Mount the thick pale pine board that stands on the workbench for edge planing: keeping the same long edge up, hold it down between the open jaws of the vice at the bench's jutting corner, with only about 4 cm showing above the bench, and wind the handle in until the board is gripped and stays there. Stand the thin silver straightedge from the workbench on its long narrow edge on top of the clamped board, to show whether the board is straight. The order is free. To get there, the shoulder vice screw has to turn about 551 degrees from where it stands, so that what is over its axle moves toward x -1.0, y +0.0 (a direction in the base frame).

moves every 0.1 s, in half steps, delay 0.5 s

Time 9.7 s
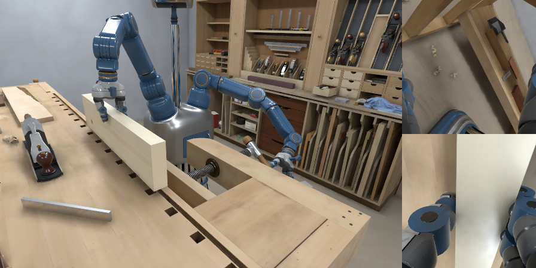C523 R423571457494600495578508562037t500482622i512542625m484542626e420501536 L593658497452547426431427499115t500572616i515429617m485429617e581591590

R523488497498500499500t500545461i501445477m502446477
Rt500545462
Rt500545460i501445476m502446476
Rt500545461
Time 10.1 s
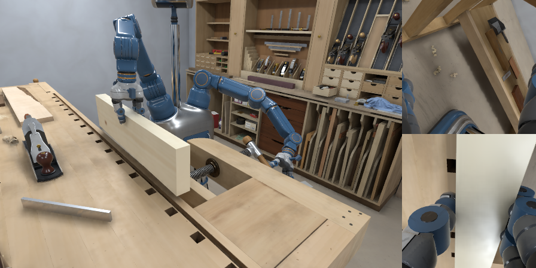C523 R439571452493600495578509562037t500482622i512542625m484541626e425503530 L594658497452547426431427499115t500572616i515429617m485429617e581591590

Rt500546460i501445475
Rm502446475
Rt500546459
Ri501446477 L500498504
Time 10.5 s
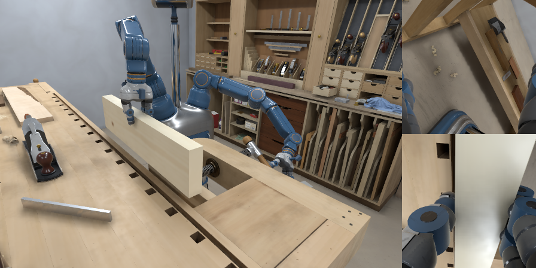C523 R445571451493600494578509562037t500482622i512541626m484541626e427504527 L594658497452547426431427499115t500572616i515429617m485429617e581591590

Rt500546458i501445475m502447477
Rt500546459i501446477m502446475
Rt500546458i501445475m502447477
Rt500546459i501446477m502446475
R501492503501500498500t500546458i501445475m502447477 L491498495
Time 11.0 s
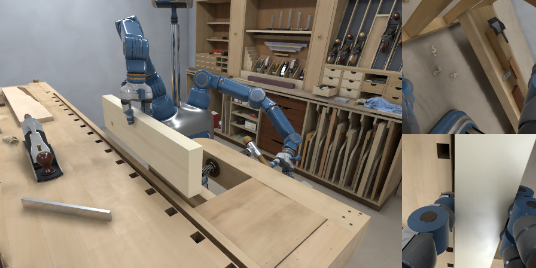C523 R445571451493600494578509562036t500481622i512541626m484540626e427504527 L593658497452547426431427499115t500572616i515429617m485429617e581591590

R501502503502498497500t500546459i500446477m502446475 L474498482
R501512503t500546458i501445475m502447477 L459498471
R502514504502498497500t500546459i501446477m502446475 L453498465
R501514505t500546458i501445475m502447477 L455498466
R502514504t500546459i501446477m503446475 L458496470
R500518504499500497500t500546458i501445475m503447477 L468496479
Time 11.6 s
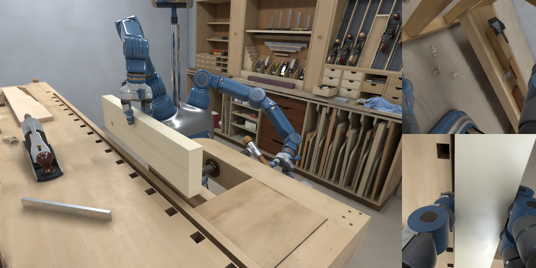C523 R445571451493600495578509562036t500481622i512541626m484540626e427504527 L593658497452547426431427499115t500572616i515429617m485429617e581590590

R498524503t500546459i500446477m502446475 L485498491
R500532504t500546458i500445475m502447477e493510489 L496498500
R501542503t500546459i500446477m502446475
R501548503t500546458i501445475m503447477
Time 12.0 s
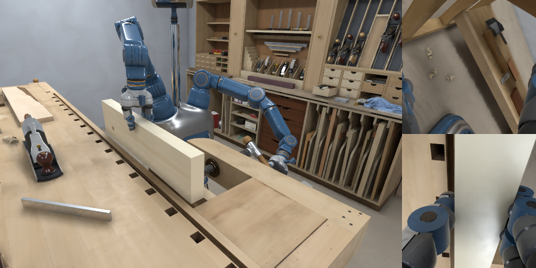C523 R445578451495600496577507564037t500481622i512541626m484540626e427506526 L582658488452547426431427499115t500572616i515429617m485429617e579589585

R498548503t500546459i501446477m503446475
R500544504t500546458i501445475m503447477
R500532504t500546459i500446477m503446475
R502518504t500546458i500445475m503447477
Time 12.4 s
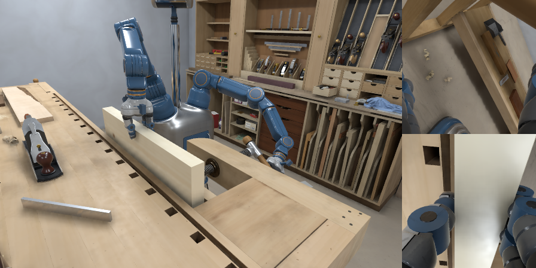C523 R445585451495600495577507564036t500481622i512541626m484540626e427507524 L579658486452547426431427499115t500572616i515429617m485429617e578589585

R501500503t500546459i500446477m502446475
Rt500546458i500445475m503447477
Rt500546459i500446477m503446475
Rt500546458i500445475m503447477
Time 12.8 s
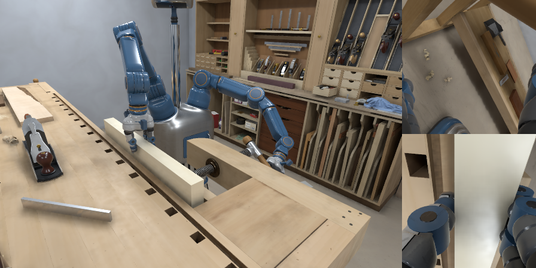C523 R445599451495600495577507564037t500481622i512541626m484540626e427510520 L579658486452547426431427499115t500572616i515429617m485429617e578589585

Rt500546459i500446477m503446475
Rt500546458i500445475m503447477 L503496499
Rt500546459i500446477m503446475 L509486489
Rt500546458i500445475m503447477 L517474480
